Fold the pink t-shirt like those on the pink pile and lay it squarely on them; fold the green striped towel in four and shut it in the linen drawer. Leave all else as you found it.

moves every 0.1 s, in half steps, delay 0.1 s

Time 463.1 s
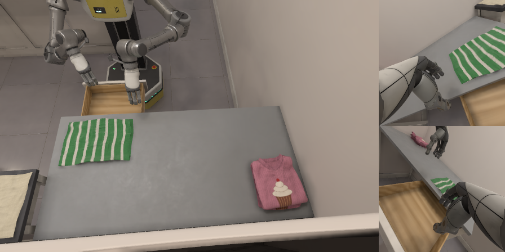C564 R370735438509599489550486414057t513514634i525587635m507588635r489588631e295748495 L434722404494600502479497598071t512493634i525406635m506406636r488405631e493682489

R491486451503480501500t500499500i500502500m500501500r500501500 L489498535497480499500r500501500
R494490452503480501500t500498500m500501500r500501500 L487496536497480499500
R495490454503478501500m500501500r500501500 L488496538499478498500t500499500
R498494454503478501500r500501500 L483498538500478500500
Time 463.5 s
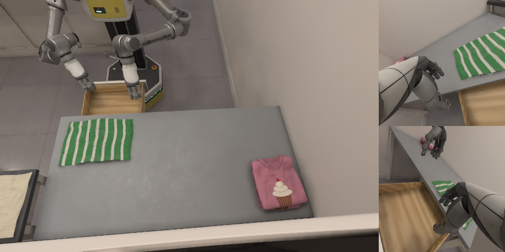C564 R369734428509599493562489422060t512513634i525589635m507589635r489589631e293742490 L432722410495600499465499594069t512492634i525407635m506406636r488406631e494681490

R498496454503478501500 L482500539500476500500t500499500i500501500r500501500
R501496455501478502500 L482498539499476498500m500501500
R502496457501478502500 L479498539499474498500t500499500m500500499
R505498457501478502500 L475498539499474498500m500501499
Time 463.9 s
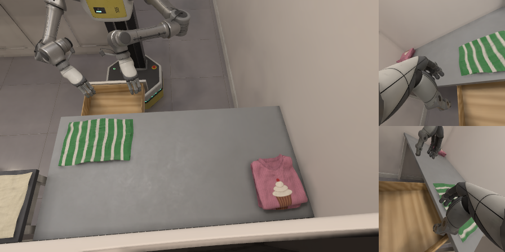C564 R369733418509600497574491433061t512512634i525589635m507589635r489590631e292735485 L429722418495600497450500586068t512491634i525407635m506407636r488407631e492680489

R505498457500478500500i500501500m500501500r500501500 L470502539500474500500i500501500e468488478
R506498459501478502500 L464504541502474499500m500501500e463476478
R507498461501478502500 L459504541502474499500t500499500m500500501r500501500e453474473
R508498463501478502500 L455506541499472498500m500501500e448472473
